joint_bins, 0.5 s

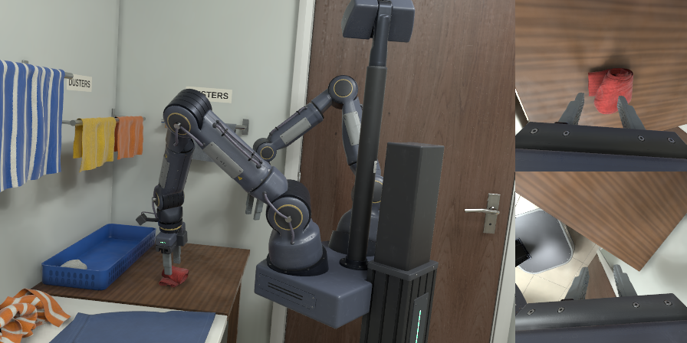R joints -37 32 -4 112 -31 45 -22, 400 -32 193, 17 -4 -99, 96 -20 17, 40. L joints 38 36 24 114 -41 29 44, 423 274 66, 12 -21 -97, 48 -84 24, 54. Torso joints 539. Base. Camera -678 1130 552, 67 -73 -13, -73 -68 8

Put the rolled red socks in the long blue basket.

128 128 128 128 128 128 128 93 128 128 128 128 128 129 128 125 128 128 128 128
